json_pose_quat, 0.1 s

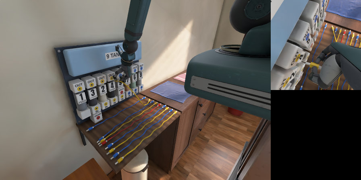R 593 74 257, 44 60 -67, -3 -74 -67, 3, tips 18 34 107, 18 58 108, 6 45 61. Camera 13 476 550, 64 -62 -45, -70 -71 -2
{"arm": {"position": [0.593, 0.074, 0.257], "rotation": [0.348, -0.910, 0.093, -0.205], "gripper": 0.003, "thumb": [0.018, 0.034, 0.107], "index": [0.018, 0.058, 0.108], "middle": [0.006, 0.045, 0.061]}}

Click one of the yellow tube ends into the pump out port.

{"arm": {"position": [0.595, 0.074, 0.257], "rotation": [0.349, -0.908, 0.097, -0.211], "gripper": 0.000, "thumb": [0.019, 0.048, 0.098], "index": [0.022, 0.042, 0.098], "middle": [0.006, 0.045, 0.062]}}
